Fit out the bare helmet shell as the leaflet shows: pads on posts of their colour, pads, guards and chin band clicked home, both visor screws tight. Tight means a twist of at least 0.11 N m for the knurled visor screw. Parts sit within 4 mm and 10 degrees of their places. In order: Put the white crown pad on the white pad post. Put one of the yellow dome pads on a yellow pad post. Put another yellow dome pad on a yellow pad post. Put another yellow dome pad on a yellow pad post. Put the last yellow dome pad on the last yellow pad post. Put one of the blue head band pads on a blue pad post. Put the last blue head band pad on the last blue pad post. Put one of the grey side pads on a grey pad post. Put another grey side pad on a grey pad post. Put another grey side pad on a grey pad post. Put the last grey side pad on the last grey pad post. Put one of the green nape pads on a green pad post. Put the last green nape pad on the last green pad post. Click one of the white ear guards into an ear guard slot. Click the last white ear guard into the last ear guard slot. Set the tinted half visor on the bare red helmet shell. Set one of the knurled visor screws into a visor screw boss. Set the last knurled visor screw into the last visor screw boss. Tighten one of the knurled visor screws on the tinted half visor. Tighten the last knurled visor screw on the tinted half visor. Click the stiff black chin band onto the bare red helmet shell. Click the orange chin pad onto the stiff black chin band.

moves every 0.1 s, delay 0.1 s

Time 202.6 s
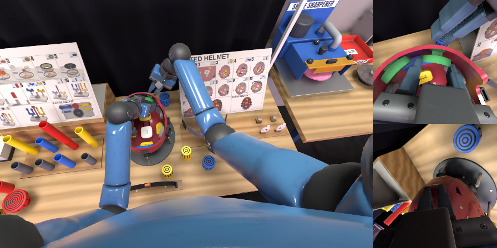C561 R461659376446584499583553483007e525631306 L457664364518573566594506468049e443652251 E492561

hold
hold
hold
R501500500
hold
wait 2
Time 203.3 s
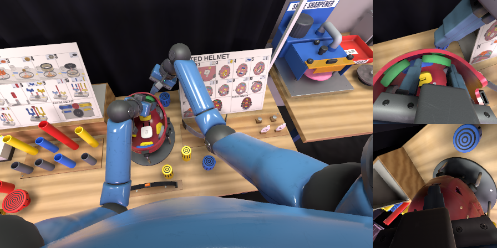C561 R461659376446584499583553483000e525631306 L458664365518573566594506468049e444652252 E492561

R500500497501501500500
R499501495501501501500 L501500501
R498502494 L502500503
R497502495 L503500506
R496503494 L504501509
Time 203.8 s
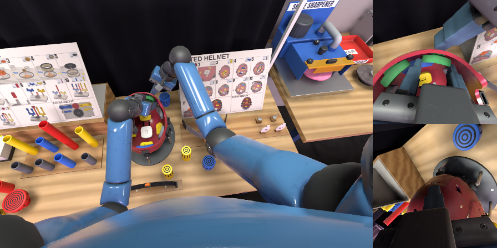C561 R461660375445584501582554483000e525633305 L458664365518573566594506468049e444651253 E492561

R495505492 L504501511501501500500
R494507490 L504500512
R494507488 L505500513
R494507487
hold
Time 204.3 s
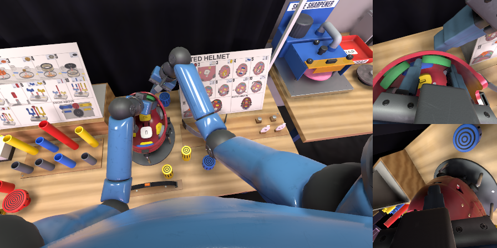C561 R461659375446584505582554483000e525633304 L458664366517575564594506467049e444651255 E492561

R495505490 L503498508
R496503493 L502497505
R498501496 L501497503
R500500499 L500497500
R500500500
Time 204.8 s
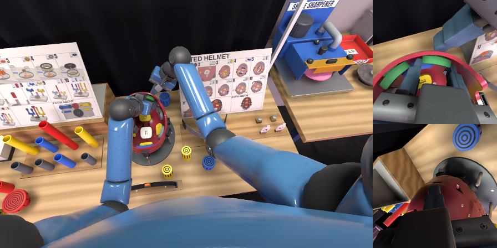C561 R461660374446584502583554483000e525633304 L458664365518574565594506467049e444651253 E492561

R500499500499499500500
hold
hold
R502500503499501500500 L500499498
R504500506498502501500 L499499497
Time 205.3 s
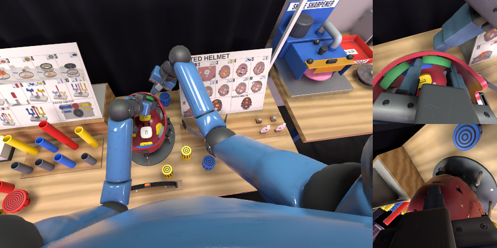C561 R461660374446584500583554483000e525632305 L458664365518573566594506467049e444651253 E492561

hold
R502500501 L500500498
hold
R500500499
hold
hold
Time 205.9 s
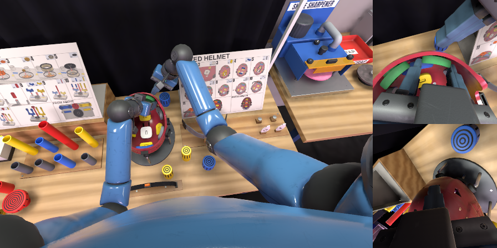C561 R462660376445583500582554481000e526632306 L458663365518573566594506467049e444651252 E492561

R500499499500500500518 L500500498499500500510
L500500498499500500506
hold
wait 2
R500500500
R502497503501499499500 L499499496500500501500
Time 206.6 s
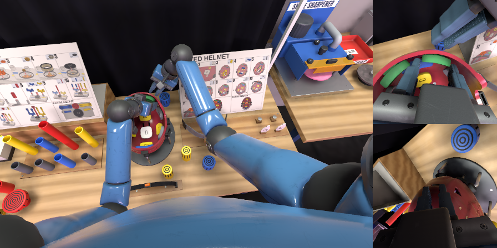C561 R462660376445583500582554481018e526632306 L458663365519573566594506467055e444652252 E492561

R508492508502498499500 L497497490
R518489507507495497500 L497493482503502504500
R530491500513490492500 L500488474507505510500
R540496493517486488500 L501483470510508515500
R547500487520484486500 L500477471513509518500
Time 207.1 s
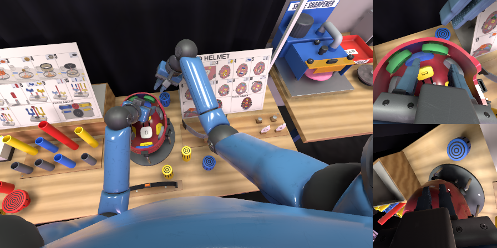C561 R470656378450587504586550494018e528632305 L457661357515571569592515464055e443652243 E492561

R551504484522484485500 L498474475515510518500
R552507482522483484500 L495473481515510516500
R553508481522483483500 L493475485513509513500
R553508479522483483500 L494479486510507511500
R552507477521483483500 L496486489507505507500
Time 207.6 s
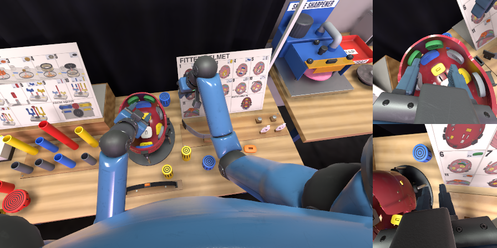C561 R497658369471591529591517537018e537645287 L455647344509555583575551458055e441652225 E492561

R551505476521483483500 L498494495503502503500
R547503476520483484500 L500499499
R541500477517485485500
R534495479514488486500
R526492482511491488500
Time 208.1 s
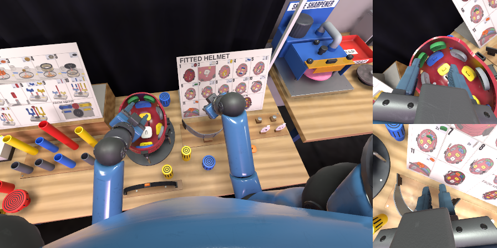C561 R524660357483582556574473562018e549653257 L454643342509550586569559458055e441651221 E492561

R517493487507494491500
R507497494
hold
R500500501
R500500501500500500500
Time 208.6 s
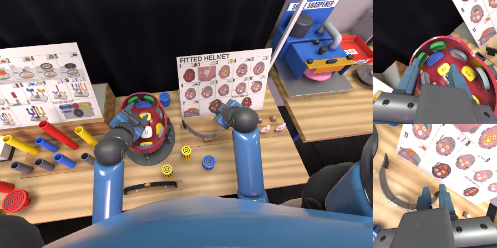C561 R532658351488577563563456565018e551652246 L454643342509550586569559458055e441651221 E492561

hold
R500498499 L500497499
R500492499e500492500 L500491499e500492499
R500484500e500483500 L500484500e500483499
R500477501e500479501 L500478500e500479500
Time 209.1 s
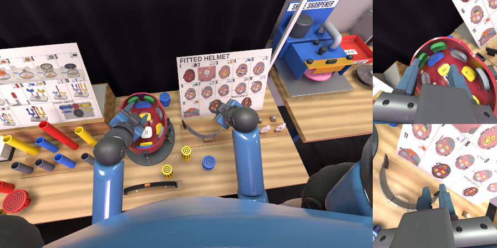C561 R532657351488577563563456565018e551652246 L454643341509550586569559458055e441651221 E492561

R500474500e499479504 L500474500e500480503
R500476500e500480503 L500476500e500480502
R500479500e500480500 L500480500e500480500
R500481500e500480499 L500481500e500480499
R500481500e500480499 L500480500e500479499
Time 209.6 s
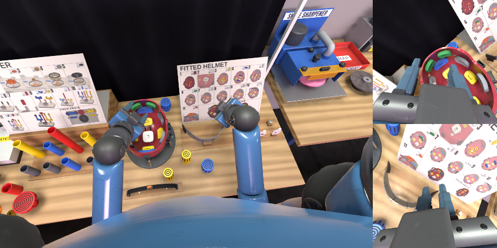C561 R532656351488577563563456565018e551653247 L454642342509550586569559458055e441651222 E492561

R500484499e501479497 L500484500e500479496
R500492499e501485496 L500492500e500485495
R500498500
hold
L500499500
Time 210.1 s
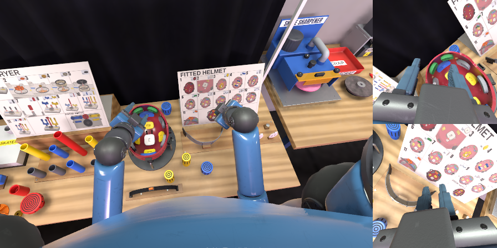C561 R532658351488577563563456565018e551652245 L454644342509550586569559458055e441651221 E492561

hold
hold
B499497500
B497490500
B495481500
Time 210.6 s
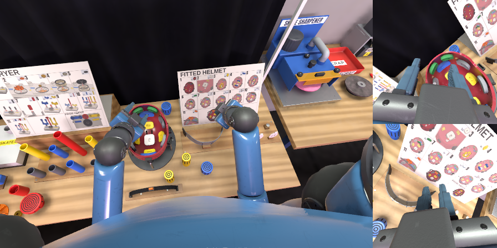C561 R532658351488577563563456565018e551652245 L454643341509550586569559458055e441651221 E492561

B493473500
B491467500
B489461500
B488457500
B487455501
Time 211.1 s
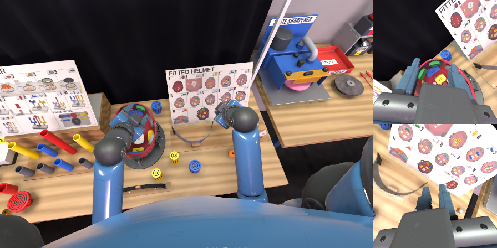C561 R532658351488577563563456565018e551652245 L454643341509550586569559458055e441651220 E492561

B487455501
B487456500
B488458500
B489461500
B491467500
